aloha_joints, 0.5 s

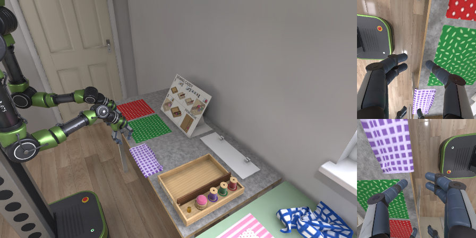R joints -21 -10 104 -20 -52 -152, 470 -104 88, 10 0 -99, -99 1 -10, 36, tips 0 -27 146, 12 26 147, -12 26 147. L joints -22 -10 104 -20 -52 -151, 468 101 88, 11 0 -99, 99 0 11, 36, tips 0 27 146, 12 -26 146, -12 -26 146. Torso joints 747. Base. Camera 279 -1045 837, 42 72 -56, 87 -50 0
[-0.391, -0.173, 1.822, -0.354, -0.911, -2.642, 0.29, 0.000, 0.027, 0.146, 0.012, -0.026, 0.146, -0.012, -0.026, 0.146, -0.373, -0.170, 1.821, -0.341, -0.916, -2.656, 0.28, 0.000, -0.027, 0.146, 0.012, 0.026, 0.147, -0.012, 0.026, 0.147, 0.747, 0.000, 0.000, 0.000]

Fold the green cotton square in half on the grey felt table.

[-0.400, -0.169, 1.819, -0.363, -0.917, -2.633, 0.29, 0.000, 0.027, 0.146, 0.012, -0.027, 0.146, -0.012, -0.026, 0.146, -0.364, -0.174, 1.822, -0.331, -0.910, -2.665, 0.28, 0.000, -0.027, 0.146, 0.012, 0.026, 0.147, -0.012, 0.026, 0.147, 0.747, 0.000, 0.049, 0.000]
